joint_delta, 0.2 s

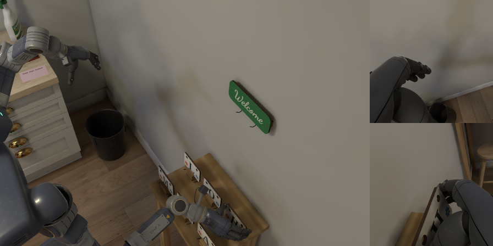R joints 64 31 -62 84 -27 -61 131, 578 -496 79, 82 -17 -55, -20 -98 0, 96, tips 15 -12 122, 21 113 120, 4 109 122, -12 109 120, -28 105 102. L joints 38 105 -43 98 78 -115 54, 454 158 425, 0 0 -100, -100 0 0, 96, tips 15 12 123, 21 -106 124, 4 -106 125, -13 -107 122, -28 -104 102. Torso joints 518. Base. Camera -23 -852 1428, 44 46 -77, 72 -70 0

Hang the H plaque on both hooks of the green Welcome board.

R505495499506498500496496t500509502i500489504m500498501r500497501l500501499 L500500500501500500500500 B500500500
